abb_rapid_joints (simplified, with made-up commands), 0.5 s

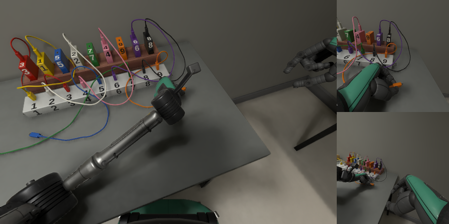R joints 3 42 32 119 93 -82 -3, 423 -301 190, 2 57 -82, 90 34 26, 13, tips 15 27 125, 15 67 126, 6 44 74, -10 40 66, -22 39 59. L joints 28 12 -51 109 -18 -78 108, 520 -41 26, 42 -51 -75, -77 -64 1, 0, tips 16 -36 124, 16 -58 125, 6 -44 66, -10 -41 59, -22 -41 53. Torso joints 224. Base. Head 0 48. Camera 140 0 461, 55 0 -83, 0 -100 0
T_ROB_R: MoveAbsJ [2.9,42.2,32.4,119.1,93.4,-81.9,-2.9], v10, fine, tool0;
T_ROB_R: g_MoveTo 12.7;
T_ROB_R: Set_thumb [14.9,27.5,124.7];
T_ROB_R: Set_index [15.4,66.8,125.6];
T_ROB_R: Set_middle [6.4,43.6,74.2];
T_ROB_R: Set_ring [-9.6,40.0,65.6];
T_ROB_R: Set_little [-21.5,39.2,59.1];
T_ROB_L: MoveAbsJ [28.2,12.0,-50.8,108.6,-17.9,-77.6,108.5], v10, fine, tool0;
T_ROB_L: g_MoveTo 0.0;
T_ROB_L: Set_thumb [15.7,-36.1,124.3];
T_ROB_L: Set_index [15.8,-57.5,125.5];
T_ROB_L: Set_middle [6.4,-43.8,66.0];
T_ROB_L: Set_ring [-9.7,-41.2,58.9];
T_ROB_L: Set_little [-21.6,-40.7,53.1];
Set_torso [223.6];
Set_base [0.0,0.0,0.0];
Set_head [0.0,47.9];

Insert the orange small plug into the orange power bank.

T_ROB_R: g_MoveTo 12.0;
T_ROB_R: Set_thumb [14.8,27.6,124.7];
T_ROB_R: Set_index [15.2,66.5,125.6];
T_ROB_R: Set_middle [6.3,43.8,74.3];
T_ROB_R: Set_ring [-9.7,39.9,64.7];
T_ROB_R: Set_little [-21.2,39.3,58.5];
T_ROB_L: MoveAbsJ [30.6,12.1,-51.2,110.3,-15.9,-80.7,108.0], v30, fine, tool0;
T_ROB_L: Set_thumb [15.6,-43.3,122.2];
T_ROB_L: Set_index [16.8,-50.5,123.5];
T_ROB_L: Set_middle [6.4,-43.8,66.6];
T_ROB_L: Set_ring [-9.8,-41.4,59.0];
T_ROB_L: Set_little [-21.3,-40.8,52.9];
Set_base [0.0,-0.2,0.0];
Set_head [-0.2,47.7];
